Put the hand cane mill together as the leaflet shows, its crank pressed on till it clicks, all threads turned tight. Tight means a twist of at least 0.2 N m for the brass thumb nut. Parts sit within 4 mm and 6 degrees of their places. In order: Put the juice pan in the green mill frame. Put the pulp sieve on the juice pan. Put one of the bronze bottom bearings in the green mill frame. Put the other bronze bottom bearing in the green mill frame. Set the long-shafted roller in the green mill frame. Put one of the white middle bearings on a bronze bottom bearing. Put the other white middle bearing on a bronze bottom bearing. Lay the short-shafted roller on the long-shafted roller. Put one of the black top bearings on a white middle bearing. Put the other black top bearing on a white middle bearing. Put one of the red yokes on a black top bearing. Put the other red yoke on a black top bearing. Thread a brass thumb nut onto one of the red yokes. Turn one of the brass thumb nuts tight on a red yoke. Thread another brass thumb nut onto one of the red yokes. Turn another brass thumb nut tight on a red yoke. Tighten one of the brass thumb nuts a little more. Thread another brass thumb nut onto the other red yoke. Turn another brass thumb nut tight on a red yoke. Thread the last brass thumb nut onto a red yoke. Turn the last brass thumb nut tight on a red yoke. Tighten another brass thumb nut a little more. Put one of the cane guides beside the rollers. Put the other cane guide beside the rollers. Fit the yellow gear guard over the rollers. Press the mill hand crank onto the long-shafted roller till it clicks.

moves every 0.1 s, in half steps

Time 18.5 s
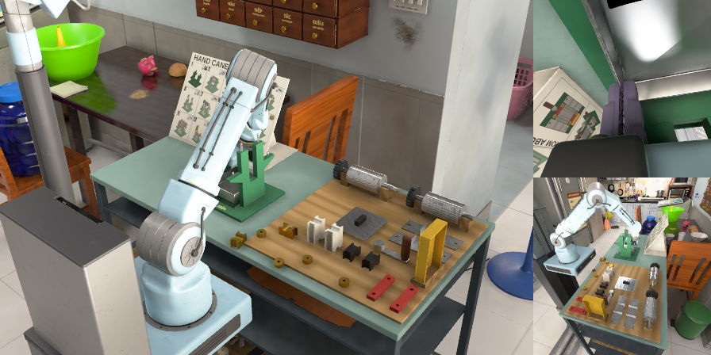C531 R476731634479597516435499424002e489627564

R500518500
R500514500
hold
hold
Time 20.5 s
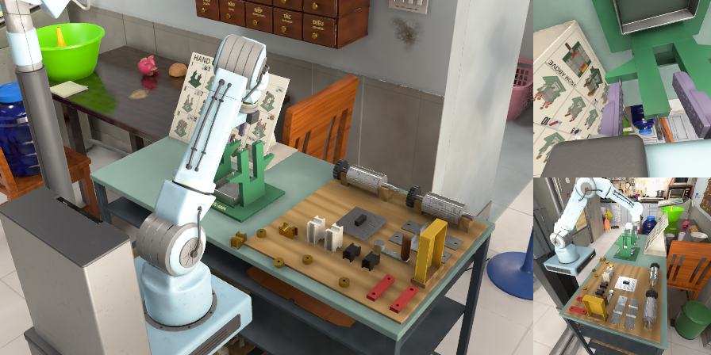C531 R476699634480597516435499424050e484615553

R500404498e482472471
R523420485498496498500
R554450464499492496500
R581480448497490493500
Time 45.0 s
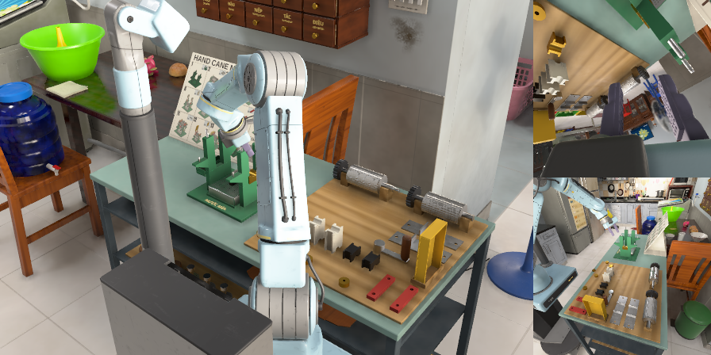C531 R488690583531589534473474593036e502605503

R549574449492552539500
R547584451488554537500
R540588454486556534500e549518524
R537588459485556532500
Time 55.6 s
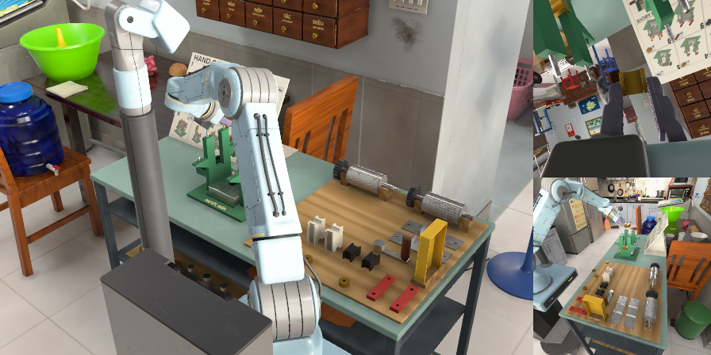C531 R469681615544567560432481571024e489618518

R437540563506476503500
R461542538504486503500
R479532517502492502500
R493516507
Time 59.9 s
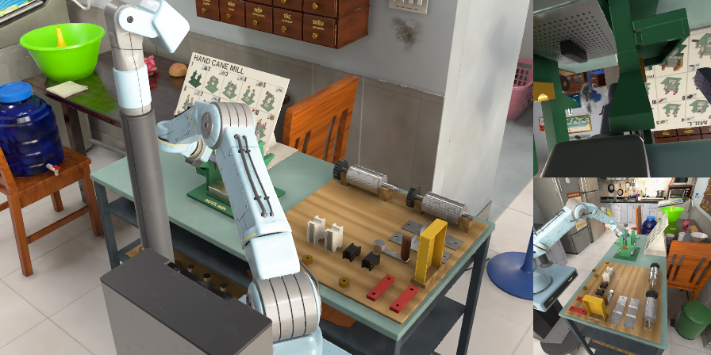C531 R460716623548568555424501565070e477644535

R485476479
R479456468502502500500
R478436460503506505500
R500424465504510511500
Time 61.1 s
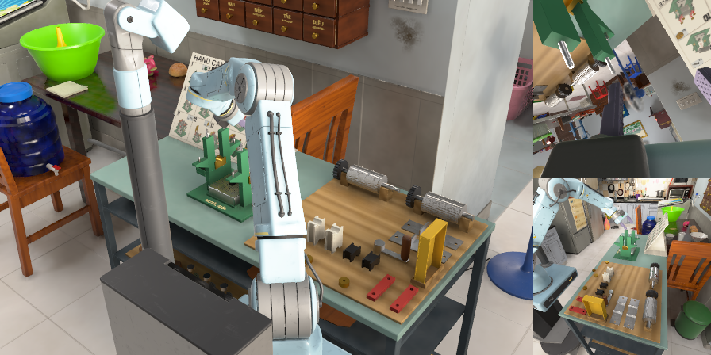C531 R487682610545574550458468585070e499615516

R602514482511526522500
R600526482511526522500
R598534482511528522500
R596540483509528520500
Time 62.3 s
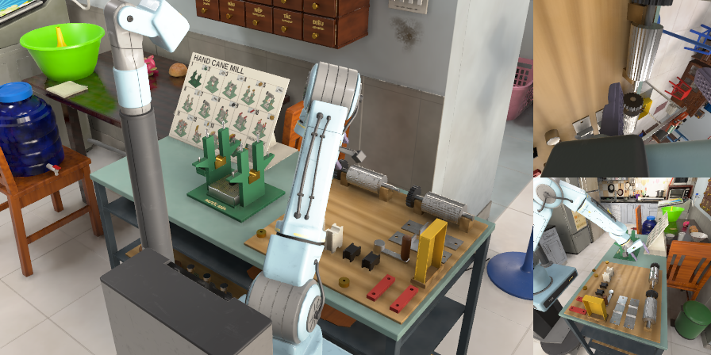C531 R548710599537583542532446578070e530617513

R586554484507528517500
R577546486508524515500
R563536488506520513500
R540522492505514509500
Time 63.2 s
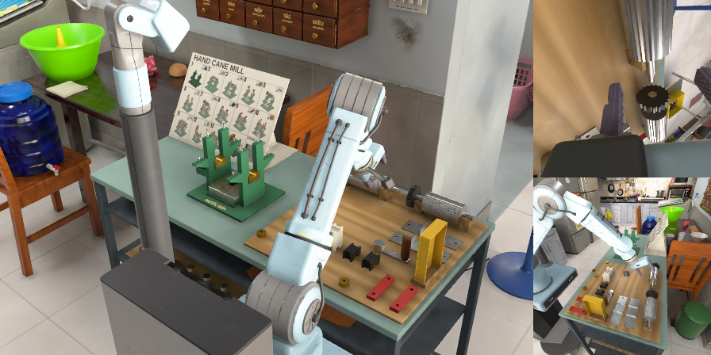C531 R566721595535585540555447565070e541623515

R486524538
R481534554
R483536556500502500500
R492538549
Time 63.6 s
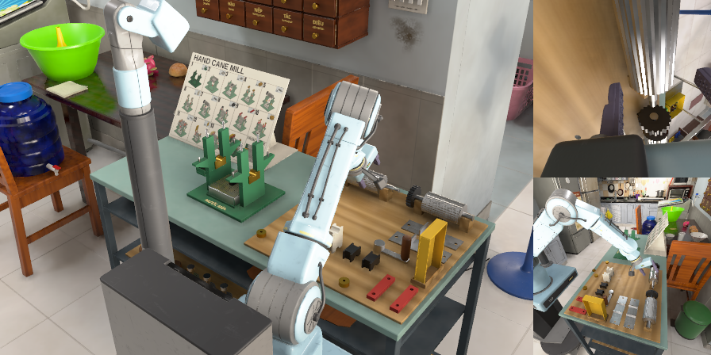C531 R563728605535585540555447565070e540631523

R502536537
R508532526e513538520
R511526518
R512520512
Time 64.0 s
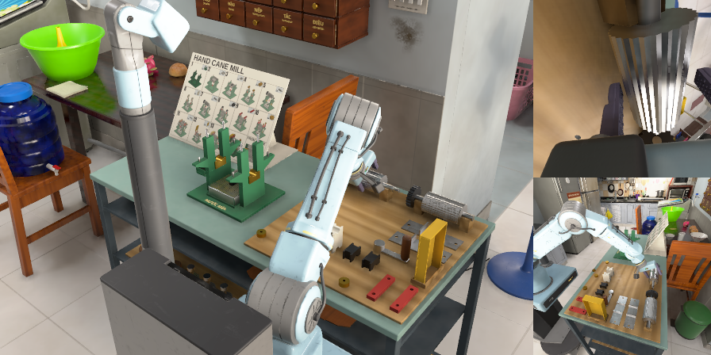C531 R564735612535585539555448565070e542640528

R509512510
hold
hold
hold
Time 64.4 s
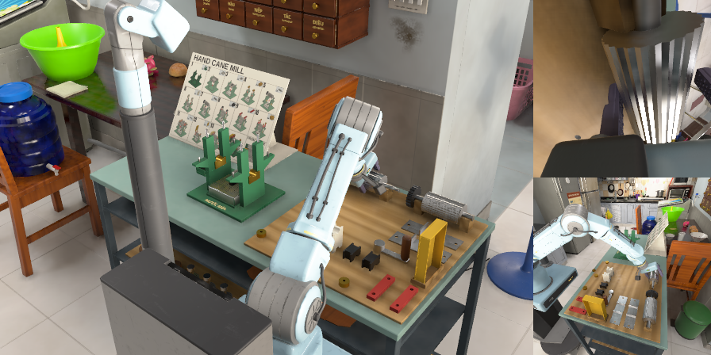C531 R565737613535585540555447565070e543642529

R502500500500500500460
R502500500500500500460
R502500500500500500460
R500500500500500500460
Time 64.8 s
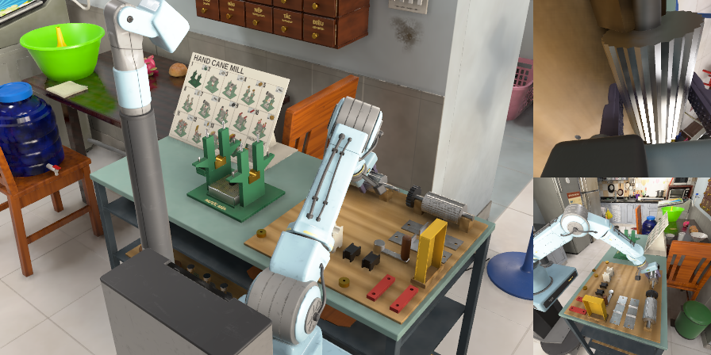C531 R565737613535585539555447565056e543642529

R500500500500500500490
R500500500500500500490
R500488500500500500490
R500466500
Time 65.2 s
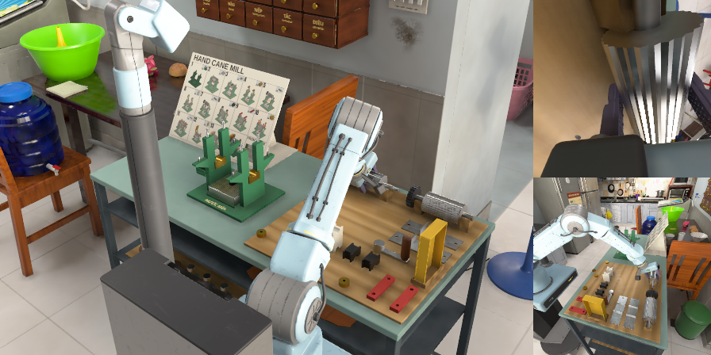C531 R565737613534585539555448565056e543642529

R500442500
R498430502
R482422501
R457418501
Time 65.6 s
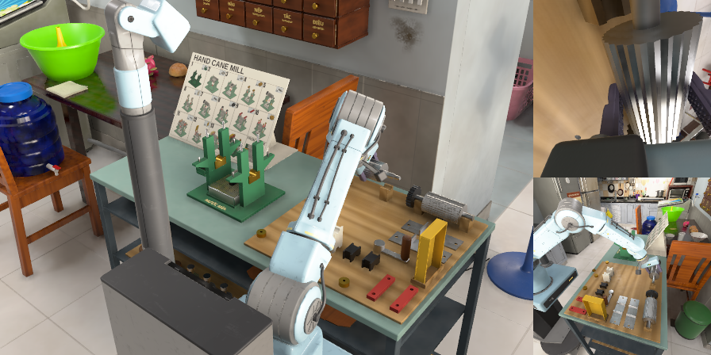C531 R564725613534586538555449565056e543636525

R433416499
R419424501
R411428502
R407432499
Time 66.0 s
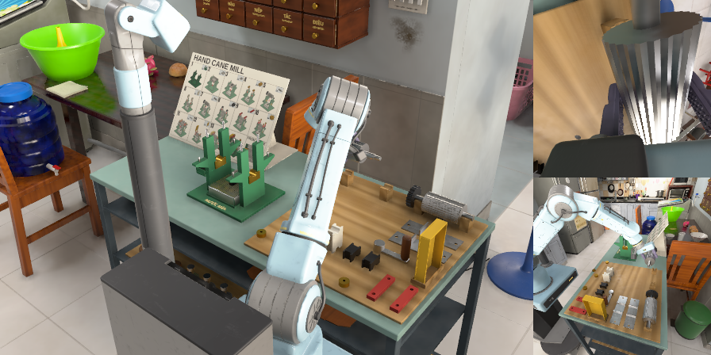C531 R548710613535586538555448565056e534626522

R403434498
R405440499
R403442500
R398442502
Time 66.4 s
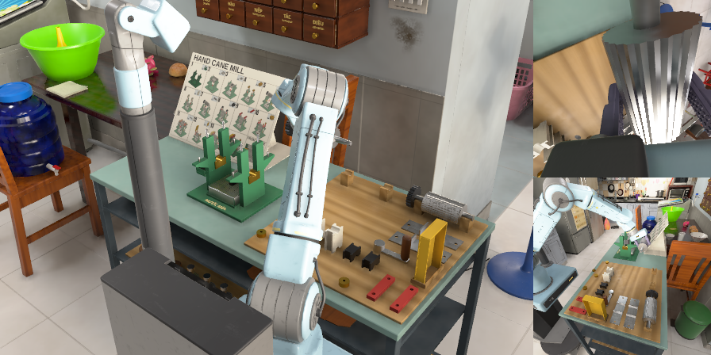C531 R528697613535586538555448565056e522620520

R399446500e454488498
R399450500
R397454499
R397458499
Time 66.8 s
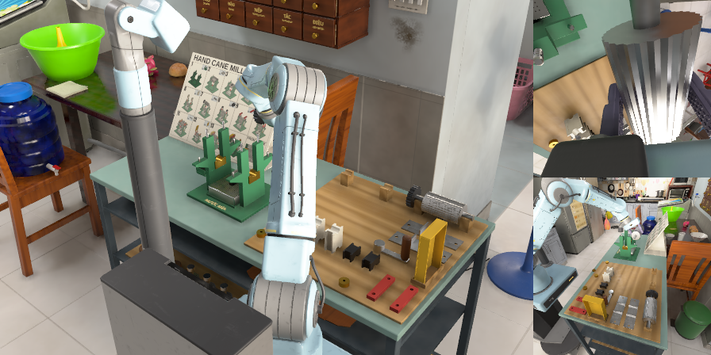C531 R506688613535585539555448565056e511618520

R395464499
R393470499502502500500
R393486499
R397506499502500498500
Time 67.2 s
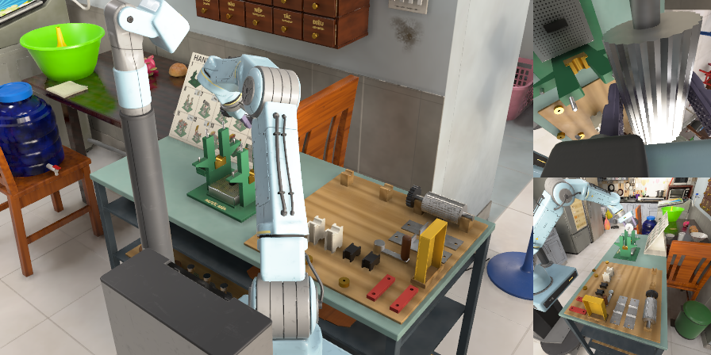C531 R483683613535586538556448565056e499620522

R419526499
R452540498
R480534499
R496514497
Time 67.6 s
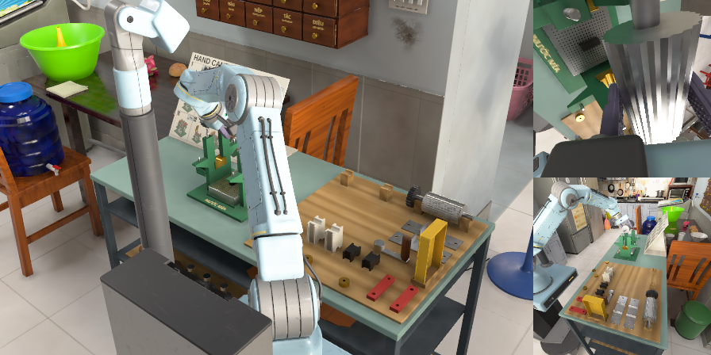C531 R471691614536585538556448565056e491625525

hold
hold
hold
R498508500508498503500
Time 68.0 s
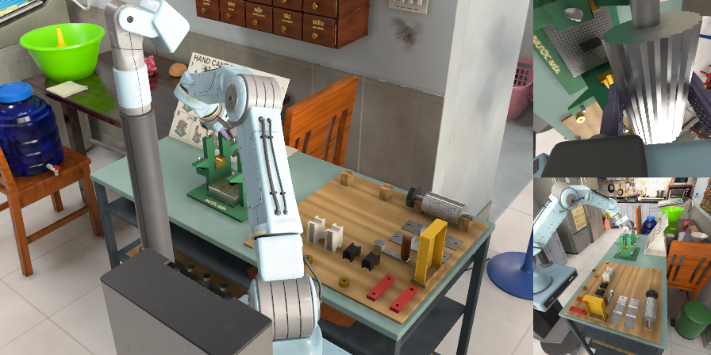C531 R471692613535585538556448565056e491625525

R498524502511498506500
R500544500
R500558500506500503500
R498566500506500503500e509522520
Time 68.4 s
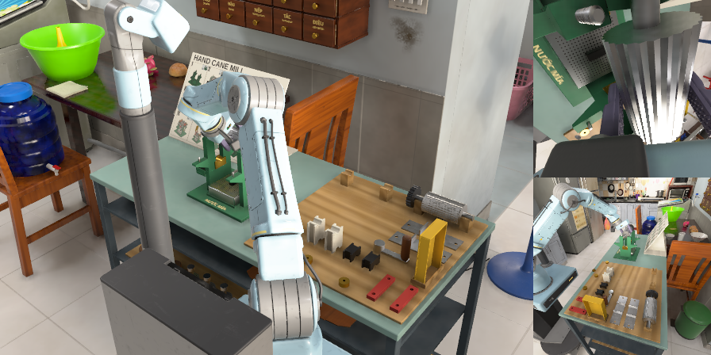C531 R471702614532585542557447563056e492627527

R500560500508500503500e507520519
R498546498506500503500e502514512
R499532496504500503500e497510508
R498518498e495506503
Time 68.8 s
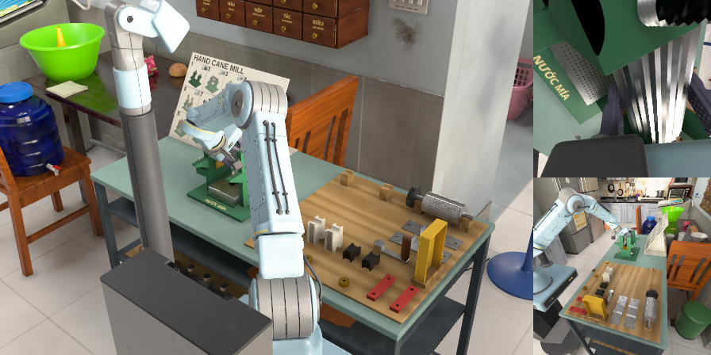C531 R470714614530585544558447562056e494631531

R500508498e495504503
R500500498e496498499
R503496496e496496499
R501496496501500496500
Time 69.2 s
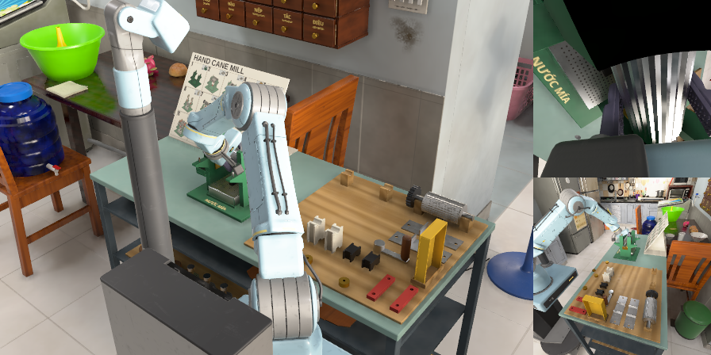C531 R471717614530585544558447562056e494632532

R501498496499500494500
R498508498499500494500
R498518500499500496500
R498522500
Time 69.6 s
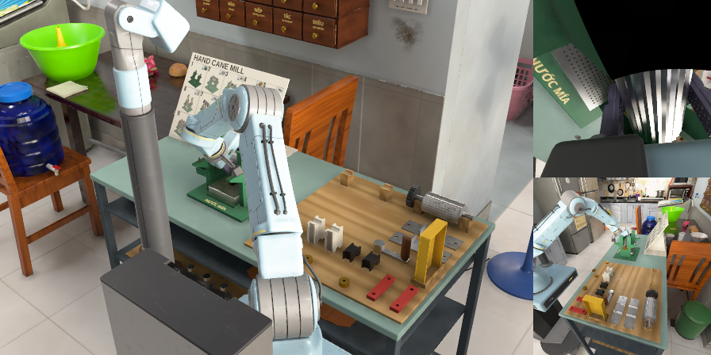C531 R471720614533585542556447563056e492635533

R500514500
R500504498504500499500
hold
hold
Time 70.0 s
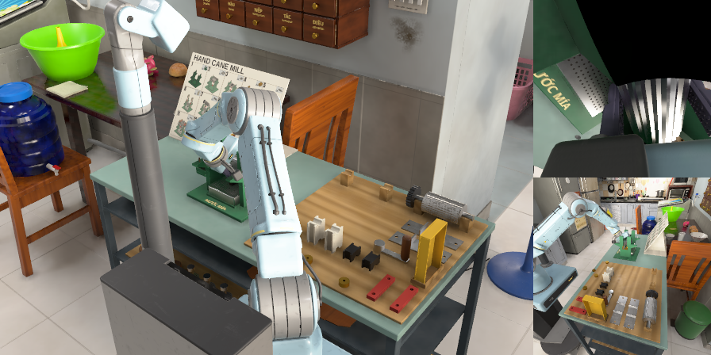C531 R471723614533584542556446563056e491636534

R500502500500500502510
R500502500500500502506
R500502500500500500500
hold
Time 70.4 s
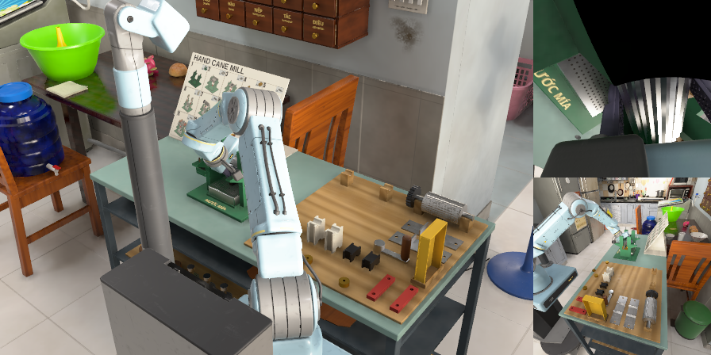C531 R471723614533585542556447564062e491636534

R500498500
R498482498
R498462498
R500434500
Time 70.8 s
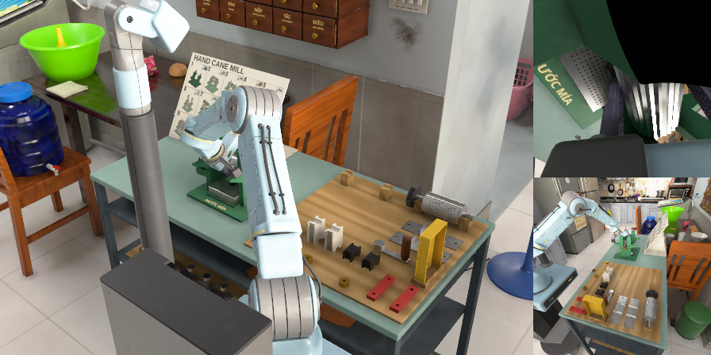C531 R470720613533585541556447564062e491634533

R507414505
R511404510
R502410502
R498406500
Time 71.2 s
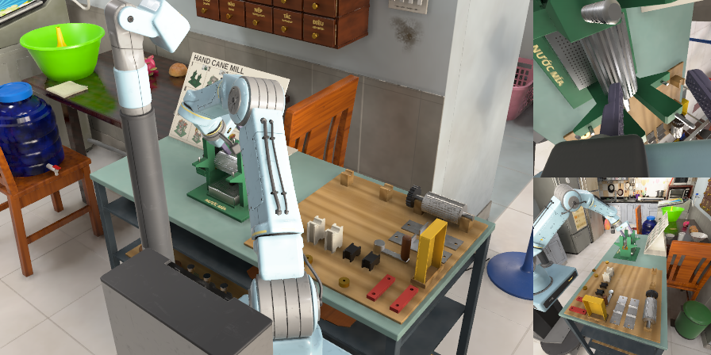C531 R471700613533585542556447564062e492627527

R500408500
R500422500
R500442500
R500470500
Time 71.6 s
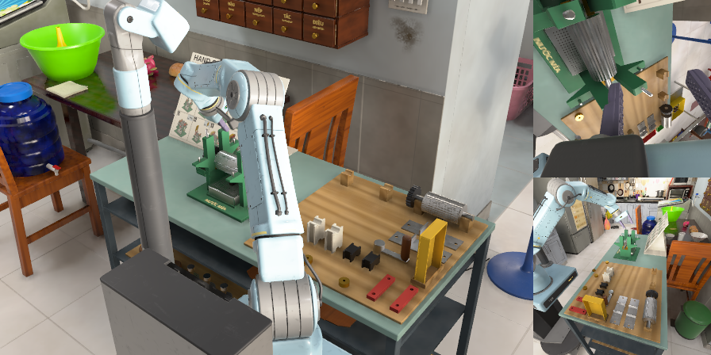C531 R470685613533585542556447564062e492622522

R500490500
hold
hold
hold
B500505500
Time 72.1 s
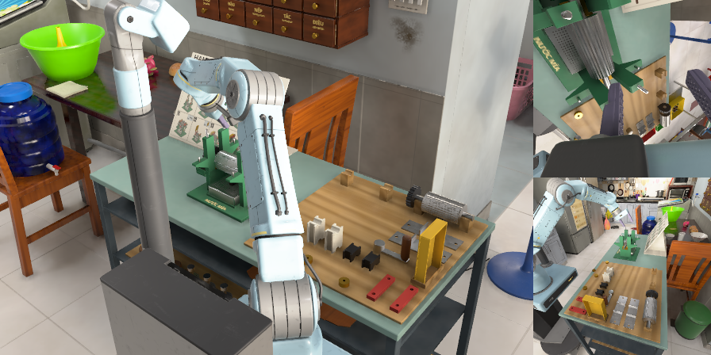C531 R470682613533585542556447564062e492621522

B500514500
B500525500
B500536500
B500544500
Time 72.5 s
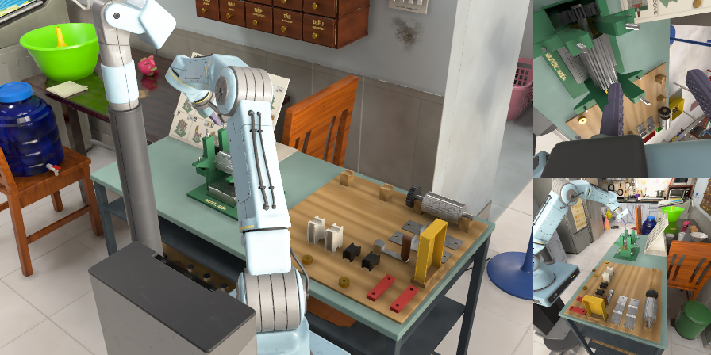C531 R463682620533585542556447563062e485621529

B500551500
B500557500
B500562500
B500564500
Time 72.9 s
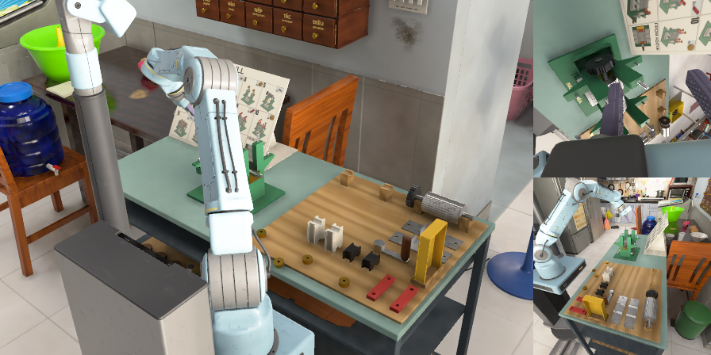C531 R444682635533585542556447564062e466621544

B500566500
B500565500
B500562500
B499558500
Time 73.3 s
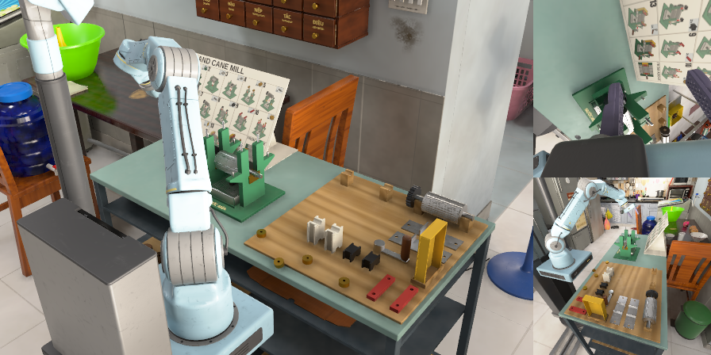C531 R423682654533585542556447564062e444621562

B499551500
B500545500
B501536500
B500527500
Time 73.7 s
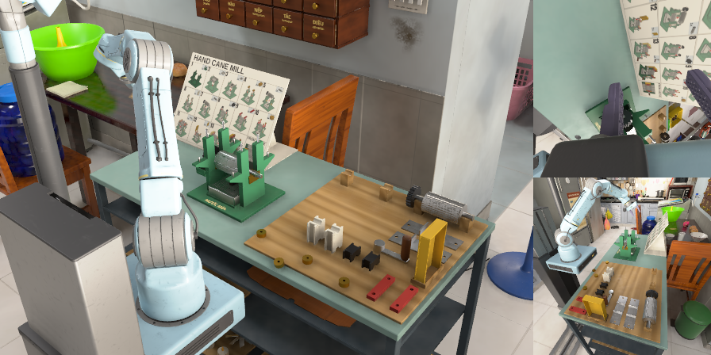C531 R407682666533585542556447564062e429622575

B499517500
hold
hold
hold
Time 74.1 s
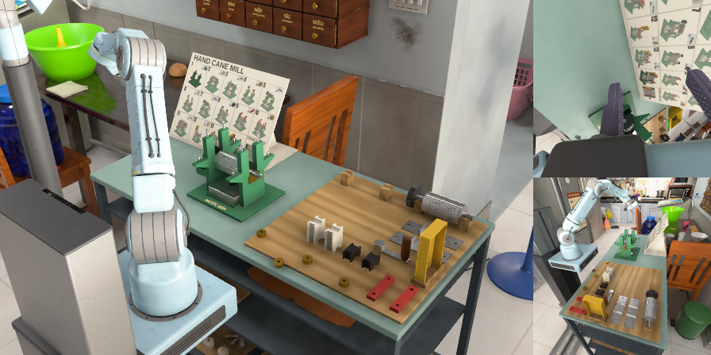C531 R404682669533585542556447564062e426621578

hold
hold
hold
R519504483498506502472
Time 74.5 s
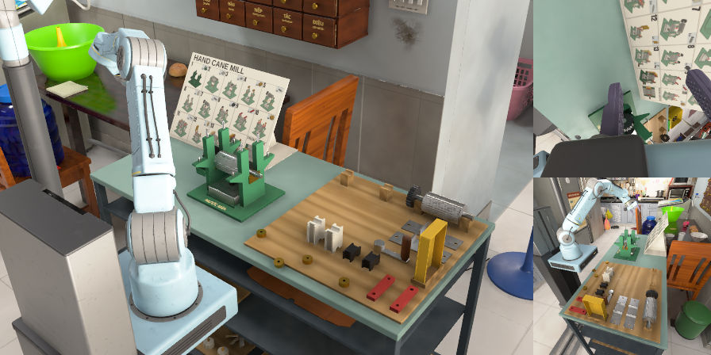C531 R404682669533585542556447564062e426621578

R543508462495514503500
R564508446495520505500
R573506435493524507500
R578502432493526507500
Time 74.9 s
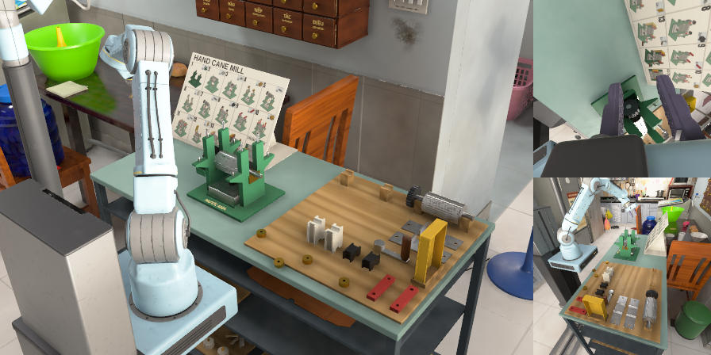C531 R416684658535587534566451557034e433614571

R580498430493528507500
R578496430493528507500
R581496428492530509500
R579494428494528509500
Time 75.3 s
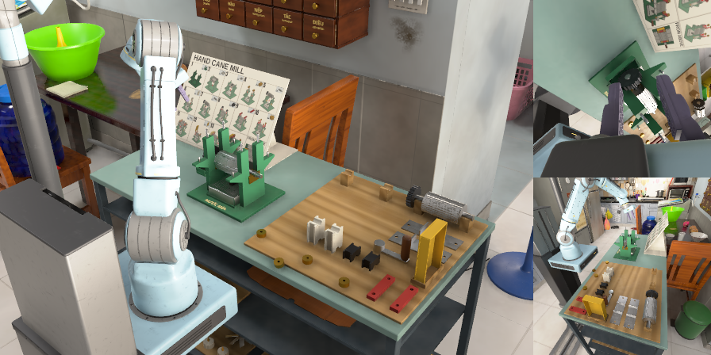C531 R433683643536591522580458543034e440606560

R580494430495526507500
R578494430495526507500
R578496430494528509500
R578496432494526509500
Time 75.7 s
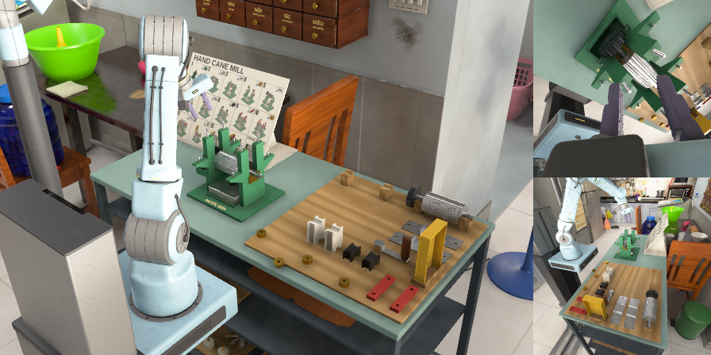C531 R451682627533594512589465527034e446600548

R578496430496526510500
R578498430496526510500
R578502430496528510500
R578506432496528510500
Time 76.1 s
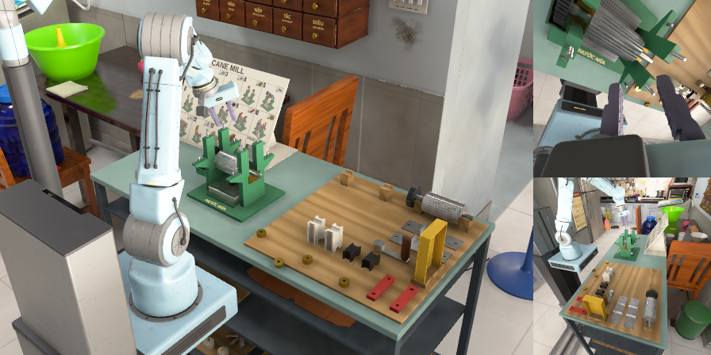C531 R467682612528596504596472509034e449596537

R578508430499526508500
R578510430501526508500
R576514431500526510500
R576520433498528510500
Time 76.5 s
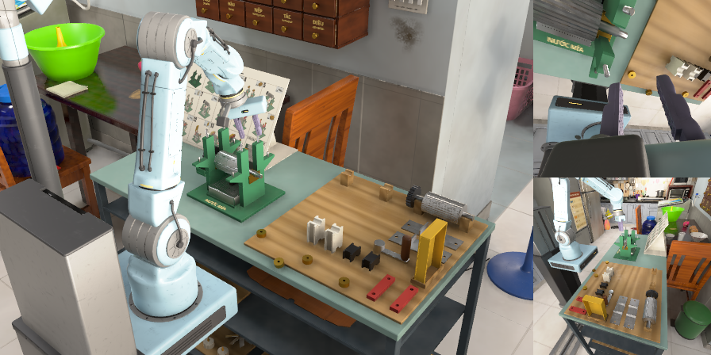C531 R482684598522598500597478492034e451594529

R576526433500528510500
R573532437500526510500
R573538437501526508500
R571546439503526509500
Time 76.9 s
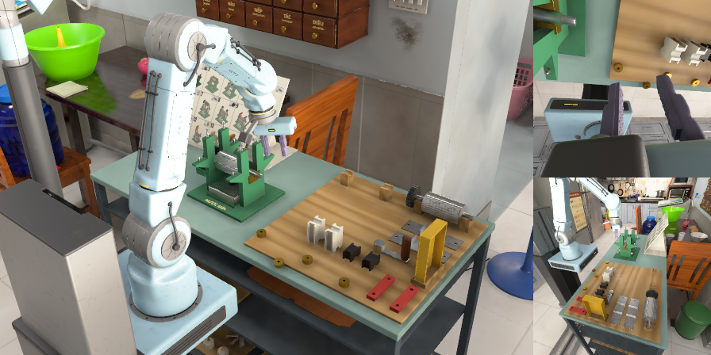C531 R500691582513599496594487470034e457595527

R567550440503526509500
R564556444503528509500
R559562447503528509500e562518504
R557568451505526509500
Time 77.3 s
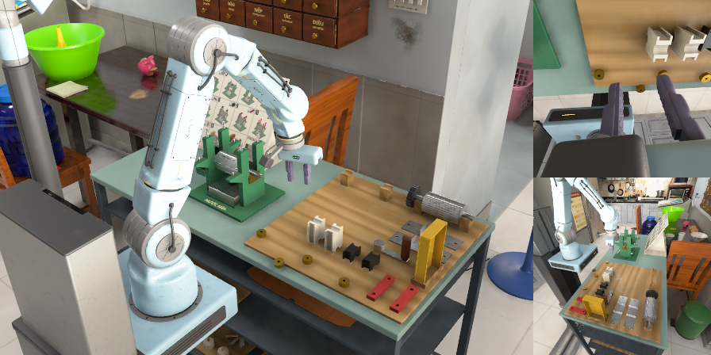C531 R512702571506600496588493453034e468598529

R552570454505526507500
R540560466503522505500
R526548476503516505500
R514526488502508502500
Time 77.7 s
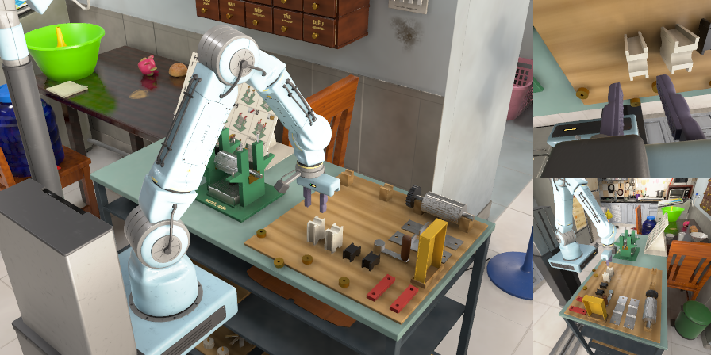C531 R523717562500600499578500437034e481603530

R505508495
hold
hold
R500520502
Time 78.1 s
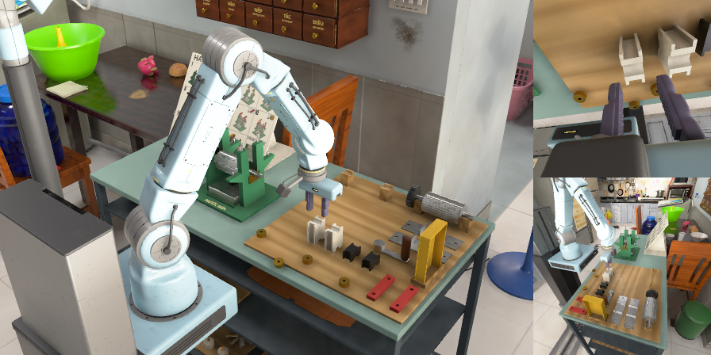C531 R523718561500600499577500436034e482604530

R499538504500502500500
R502544502
R500538500
R502528498
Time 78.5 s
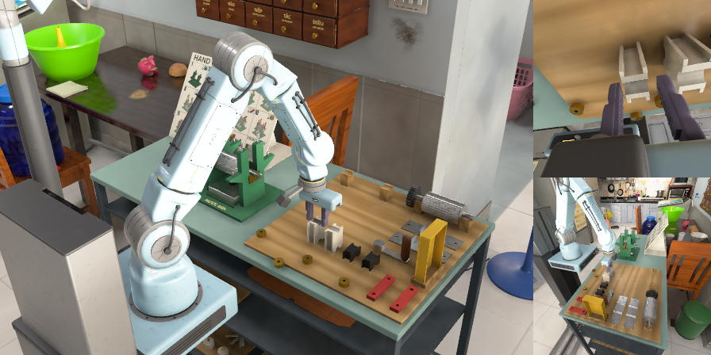C531 R523725561499600499577500436034e487608534

R502518498
R502508498
hold
R500500500
hold
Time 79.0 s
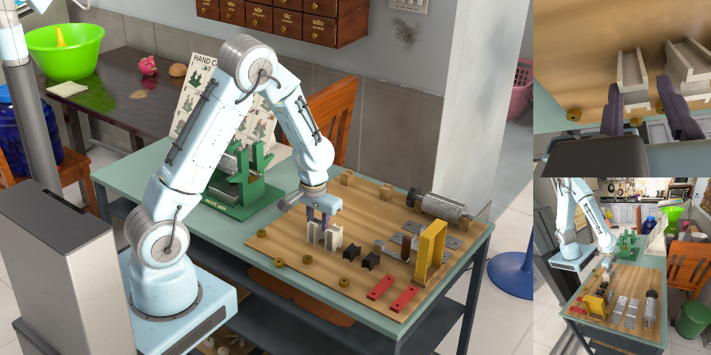C531 R524729561500600499577500436034e489609535

R500500500500500500466
hold
hold
hold
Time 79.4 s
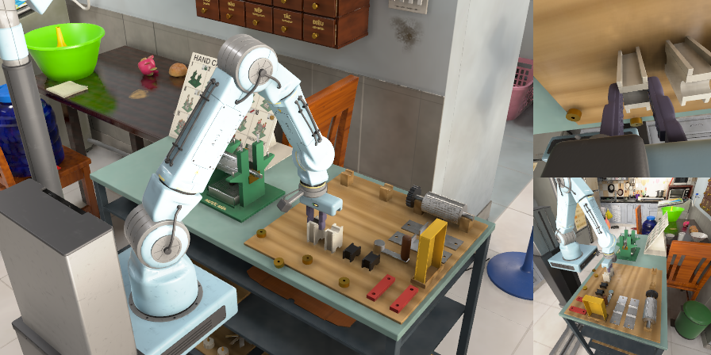C531 R524729561500600499577500436024e489609535

R498498502
R492482509500500502500
R483462519502500502500
R468444537505500505500
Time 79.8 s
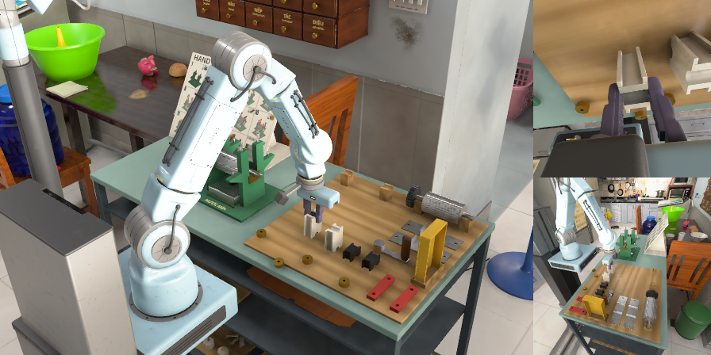C531 R522725563499600500577501436024e486607534

R453432551507502507500
R450426559507500507500
R450422559507500507500
R450418557507500509500
